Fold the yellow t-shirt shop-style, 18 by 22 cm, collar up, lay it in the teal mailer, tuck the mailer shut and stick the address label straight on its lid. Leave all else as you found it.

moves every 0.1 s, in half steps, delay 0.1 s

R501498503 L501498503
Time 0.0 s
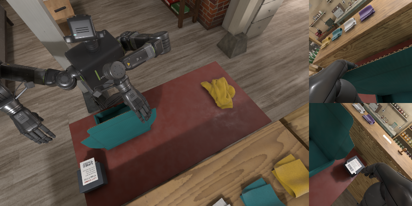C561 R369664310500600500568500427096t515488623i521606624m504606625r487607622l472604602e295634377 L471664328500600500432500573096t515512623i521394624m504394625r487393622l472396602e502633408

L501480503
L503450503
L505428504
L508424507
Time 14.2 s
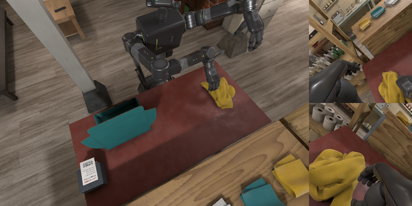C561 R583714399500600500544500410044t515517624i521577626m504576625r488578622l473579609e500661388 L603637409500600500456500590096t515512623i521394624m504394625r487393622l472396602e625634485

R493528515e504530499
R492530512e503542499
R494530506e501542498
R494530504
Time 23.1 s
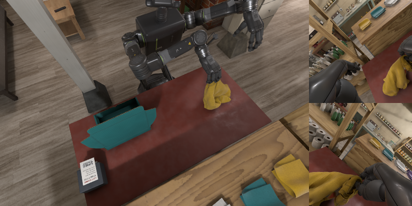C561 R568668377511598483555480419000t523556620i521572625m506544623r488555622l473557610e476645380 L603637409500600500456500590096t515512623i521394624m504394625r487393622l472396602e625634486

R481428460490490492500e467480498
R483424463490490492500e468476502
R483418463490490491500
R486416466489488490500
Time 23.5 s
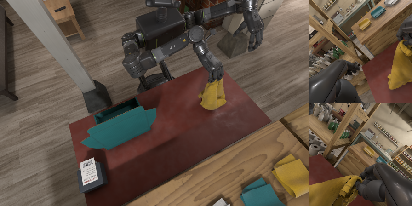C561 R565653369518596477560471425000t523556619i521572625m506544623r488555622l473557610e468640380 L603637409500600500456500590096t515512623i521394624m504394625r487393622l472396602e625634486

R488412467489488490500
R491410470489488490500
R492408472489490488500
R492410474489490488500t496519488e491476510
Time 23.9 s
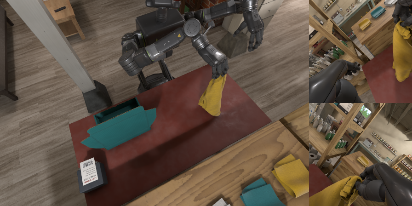C561 R564636362526592472563462432000t524556619i521572625m506544623r488555622l473557610e466637381 L603637409500600500456500590096t515512623i521394624m504394625r487393622l472396602e625634486

R493410477489490488500
R492410479489490488500
R495414482489492488500
R495418482489492488500
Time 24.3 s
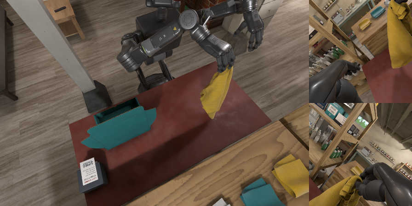C561 R564619357535588468564453439000t524557619i521572625m506544623r488555622l473557610e465632383 L603637409500600500456500590096t515512623i521394624m504394625r487393622l472396602e625634486

R498422487490492491500
R497426489490492491500
R499426491490492491500
R497432491492494491500e509476518
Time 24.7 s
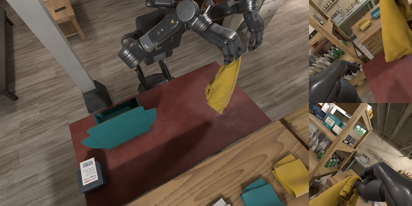C561 R564605354542584465564446446000t524557619i521572625m506544623r488555622l473557610e467628386 L603637409500600500456500590096t515512623i521394624m504394625r487393622l472396602e625634486

R497454495496496494500
R496480499497498497500
R497494501
hold
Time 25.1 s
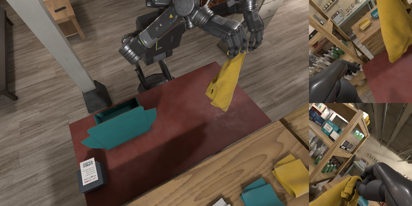C561 R564599354544582464564443449000t524557619i521572625m506544623r488555622l473557610e468626388 L603637409500600500456500590096t515512623i521394624m504394625r487393622l472396602e625634486

hold
hold
hold
R495498503
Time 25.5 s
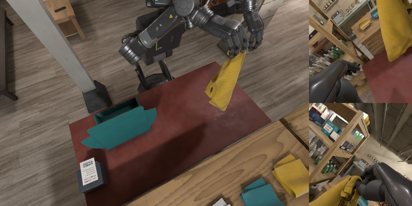C561 R564599354544582464564443449000t524557619i521572625m506544623r488555622l473557610e468626388 L603637409500600500456500590096t515512623i521394624m504394625r487393622l472396602e625634486

hold
hold
hold
hold
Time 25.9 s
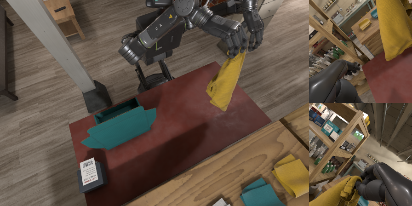C561 R564599354544582464564443449000t524557619i521572625m506544623r488555622l473557610e468626388 L603637409500600500456500590096t515512623i521394624m504394625r487393622l472396602e625634486

hold
hold
hold
hold
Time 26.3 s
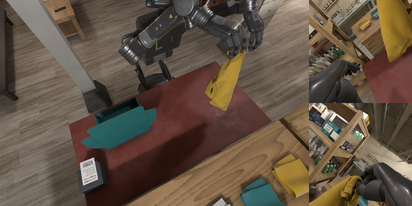C561 R564599354544582464564443449000t524557619i521572625m506544623r488555622l473557610e468626388 L603637409500600500456500590096t515512623i521394624m504394625r487393622l472396602e625634486

hold
hold
hold
hold
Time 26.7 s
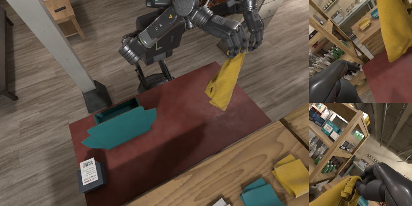C561 R564599354544582464564443449000t524557619i521572625m506544623r488555622l473557610e468626388 L603637409500600500456500590096t515512623i521394624m504394625r487393622l472396602e625634486

hold
hold
hold
hold
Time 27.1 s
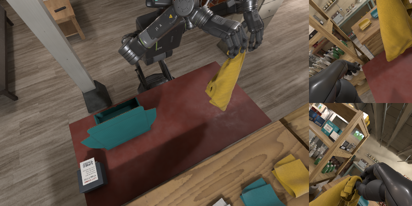C561 R564599354544582464564443449000t524557619i521572625m506544623r488555622l473557610e468626388 L603637409500600500456500590096t515512623i521394624m504394625r487393622l472396602e625634486

hold
hold
hold
hold
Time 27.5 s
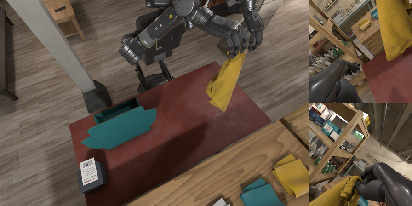C561 R564599354544582464564443449000t524557619i521572625m506544623r488555622l473557610e468626388 L603637409500600500456500590096t515512623i521394624m504394625r487393622l472396602e625634486

hold
hold
hold
hold
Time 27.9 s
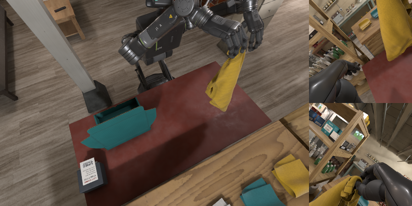C561 R564599354544582464564443449000t524557619i521572625m506544623r488555622l473557610e468626388 L603637409500600500456500590096t515512623i521394624m504394625r487393622l472396602e625634486

hold
hold
hold
hold
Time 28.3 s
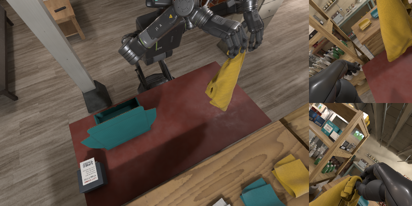C561 R564599354544582464564443449000t524557619i521572625m506544623r488555622l473557610e468626388 L603637409500600500456500590096t515512623i521394624m504394625r487393622l472396602e625634486

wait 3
L497502501491504501500t500495501i500505501m500505500r500505500l500503502
L499506504482506503500t500490501i500510501m500511500r500511500l500508504
L501510504475508505500t500489501i500512501m500512500r500512500l500509505
L501510504475510506500t500487500i500512500m500512500r500512500l501508504
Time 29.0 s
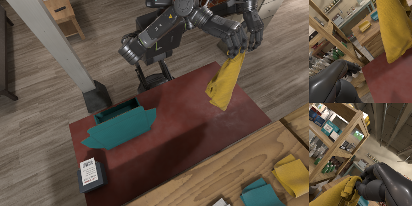C561 R564599354544582464564443449000t524557619i521572625m506544623r488555622l473557610e468626388 L603638408499600495458504590093t515507624i521400625m504399625r488398622l472399604e627637488

L501514503474510508500t500488500i500511500m500512500r500512500l501506503
L501514503472510508500t500488500i500511500m500512500r500512500l501509502
L501514503470510507500t500495500i500501500m500501500r500506500l500508502
L501514504468512506500t500484499i500507500m500503500r500505500l500508501
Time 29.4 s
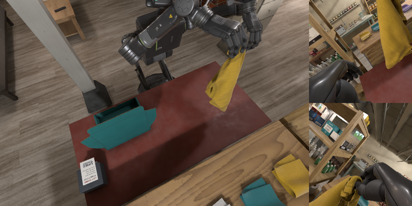C561 R564599354544582464564443449000t524557619i521572625m506544623r488555622l473557610e468626388 L604641408493597476463520591060t515491624i521416626m504416625r488416622l473411609e632647498

L503516505468512508500t500497500i500504500m500504500r500503500l500504500
L503518505466512508500t500492500i500506500m500505500r500503500l500503500
L501518503466512508500t501481496i500512498m500510498
L501516503468512506500t500503500i500501500m500502500
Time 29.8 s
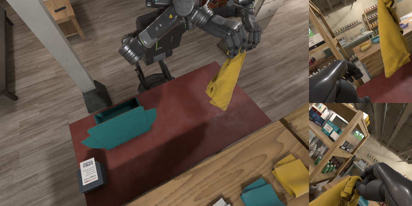C561 R564599354544582464564443449000t524557619i521572625m506544623r488555622l473557610e468626388 L605644408486589456469538587048t515483624i521421626m504419625r488419622l473417609e635657510

L502516501470512507500i500498500
L501516503470512507500
L501516503472510508500i500497500
L501514504473510506500
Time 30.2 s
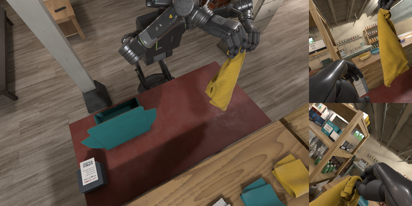C561 R564599354544582464564443449000t524557619i521572625m506544623r488555622l473557610e468626388 L605647407479579443473552581049t515485624i521421625m504421625r488419622l473417609e635662517

L501514503475508506500
L501512503477508505500
L500508500486506504500
hold
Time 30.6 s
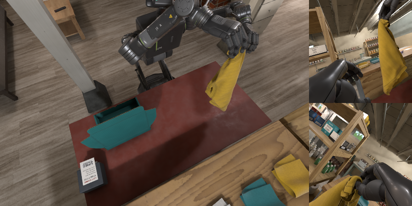C561 R564599354544582464564443449000t524557619i521572625m506544623r488555622l473557610e468626388 L606650408472567431476565572051t515486624i521420625m504421625r488419622l473417609e633667527

hold
hold
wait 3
L493494502
L491494501
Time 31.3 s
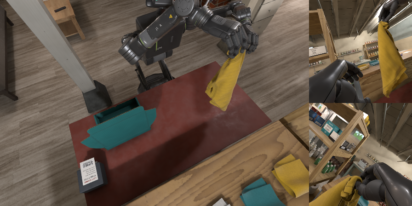C561 R564599354544582464564443449000t524557619i521572625m506544623r488555622l473557610e468626388 L606650407471566430476565572051t515486624i521420625m504421625r488419622l473417609e633667527

hold
hold
hold
R494502506500492500500
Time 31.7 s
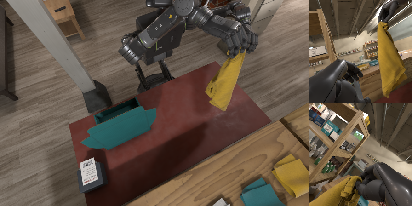C561 R564599354544582464564443449000t524557619i521572625m506544623r488555622l473557610e468626388 L605650407471566430476565572051t515486624i521420625m504421625r488419622l473417609e633667527

R491506510501484503500
R486508510501480503500
R486508510499480502500
R487508513499478502500
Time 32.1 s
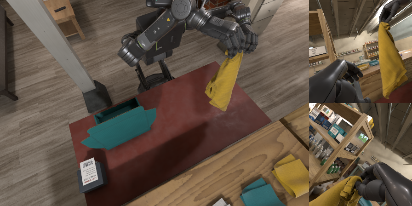C561 R563601356547583469570444456000t524557619i521572625m506544623r488555622l473557610e466629386 L605650407471566431476565572051t515486624i521420625m504421625r488419622l473417609e633667527

R489510513501478503500
R489508513501476503500
R487510513501476504500
R486510512499476504500
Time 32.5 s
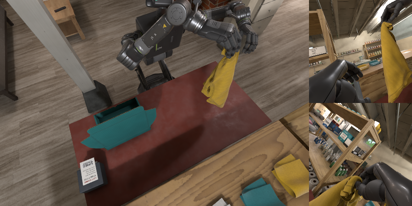C561 R562603358549584477577446467000t524557619i521572625m506543623r488555622l473557610e465632383 L605650407471566431476565572051t515486624i521420625m504421625r488419622l473417609e633667527

R487510513501476503500
R487512513501474503500
R487512513501472504500
R487512515501472504500
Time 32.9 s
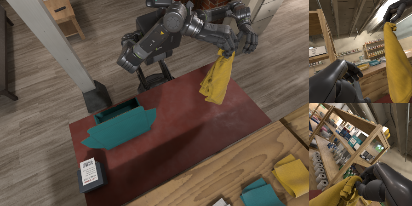C561 R560606361550585485583448481000t524557619i521572625m506543623r488555622l473557610e464636382 L605650407471566431476565572051t515486624i521420625m504421625r488419622l473417609e633667527

R486512517501472504500
R486512517501472504500
R487512515499470502500
R487512515501470503500
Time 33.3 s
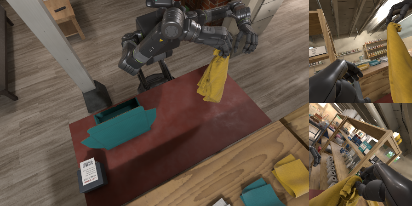C561 R558609364550586494586450496000t524557619i520572625m506543623r488555622l473557610e465638381 L605650407471566431476565572051t515486624i521420625m504421625r488419622l473417609e633667527

R487512515501470504500
R487512515501472504500
R488512517501472504500
R487512515501472504500e510504503
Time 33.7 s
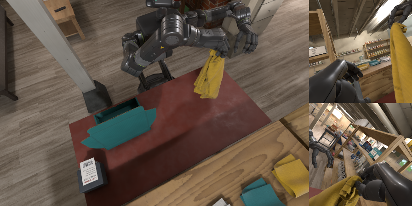C561 R556612367548588504587452513000t524557619i520572625m506543623r488555622l473557610e468640380 L605650407471566431476565572051t515486624i521420625m504421625r488419622l473417609e633667527

R487512515501472504500
R487512513501474504500
R489512515501474503500
R491510514501476503500
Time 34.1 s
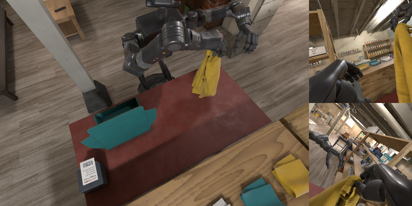C561 R554614370544589513584454528000t524557619i520572625m506543623r488555622l473557610e471641381 L605650407471566431476565572051t515486624i521420625m504421625r488419622l473417609e633667527

R489510513499476504500
R489508513499476504500
R489508513501478504500
R490508511501478503500
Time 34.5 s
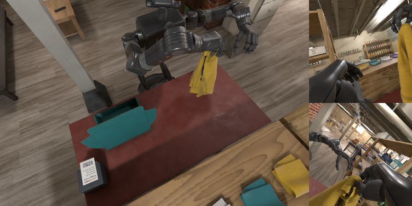C561 R552617372540590519580456541000t524557619i520572625m506542623r488555622l473557610e474640382 L605650407471566431476565572051t515486624i521420625m504421625r488419622l473417609e633667527

R490510511501478503500
R490510511499478502500
R490508511499482504500
R492504510499488502500
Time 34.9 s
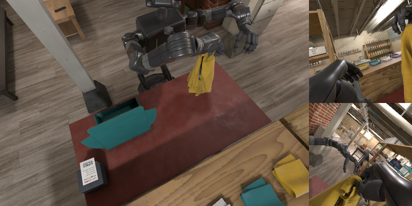C561 R551619374535591524574458552000t524557619i520572625m506542623r488555622l473557610e477640383 L605650407471566431476565572051t515486624i521420625m504421625r488419622l473417609e633667527

hold
hold
hold
hold
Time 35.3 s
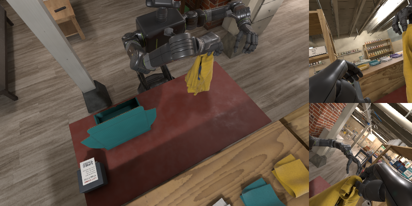C561 R551619375534591525573458553000t524557619i520572625m506542623r488555622l473557610e478640383 L605650407471566431476565572051t515486624i521420625m504421625r488419622l473417609e633667527

hold
hold
hold
hold
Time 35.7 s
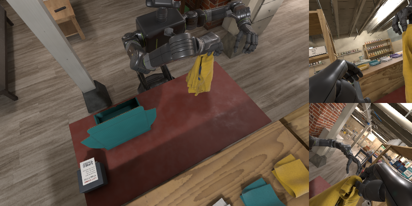C561 R551619375534591525573458553000t524557619i520572625m506542623r488555622l473557610e478640383 L605650407471566431476565572051t515486624i521420625m504421625r488419622l473417609e633667527

hold
hold
hold
hold
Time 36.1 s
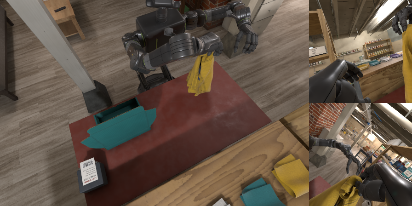C561 R551619375534591525573458553000t524557619i520572625m506542623r488555622l473557610e478640383 L605650407471566431476565572051t515486624i521420625m504421625r488419622l473417609e633667527

hold
hold
hold
hold
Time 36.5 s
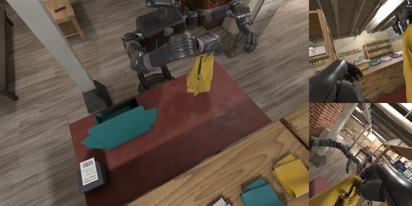C561 R551619375534591525573458553000t524557619i520572625m506542623r488555622l473557610e478640383 L605650407471566431476565572051t515486624i521420625m504421625r488419622l473417609e633667527

hold
hold
hold
hold
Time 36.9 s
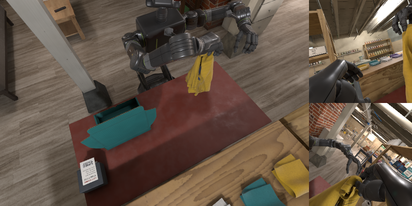C561 R551619375534591525573458553000t524557619i520572625m506542623r488555622l473557610e478640383 L605650407471566431476565572051t515486624i521420625m504421625r488419622l473417609e633667527

hold
hold
hold
hold
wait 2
